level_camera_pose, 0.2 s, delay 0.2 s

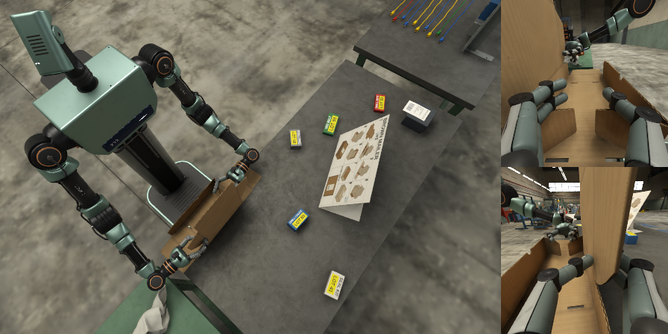R -282 1177 200, 69 7 72, 73 -3 -69, 3, tips 0 5 140, 12 24 146, -12 24 147. L -208 1207 399, -60 7 -79, -79 10 61, 52, tips 0 36 145, 12 -34 146, -12 -33 146. Base. Camera 2093, -5 91 40, 100 6 0
R429794300569507572573497431003t500500500i500500500m500500500 L448802350440507421421510561052t500500500i500500500m500500500 B500500500

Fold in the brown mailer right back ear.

R419795291567520571574494433075t500455506i500532501m500536499 L448803350440507421421509561053t500501500m500499501
